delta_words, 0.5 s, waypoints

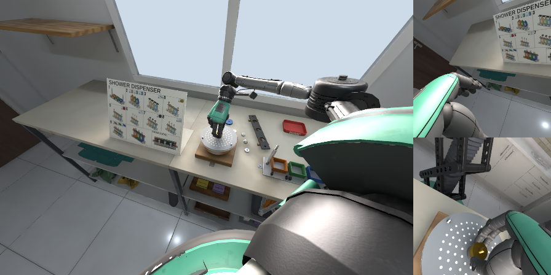R 66 436 451, 0 100 1, -47 1 -88, 21, tips 16 29 124, 23 64 125, 6 66 125, -10 43 56, -22 41 51. L -361 166 127, 0 100 0, 53 0 -85, 96, tips 15 12 123, 21 -106 124, 4 -106 125, -13 -107 122, -28 -104 102. Base. Head -32 45. Camera 557, 1 72 69, 100 -2 0

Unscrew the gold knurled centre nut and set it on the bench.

R away 2 tipnear 1 ccw 53 tipright 1 close 15t499518494i499491497m500491497r500499500l501500500 L away 1 B500500500
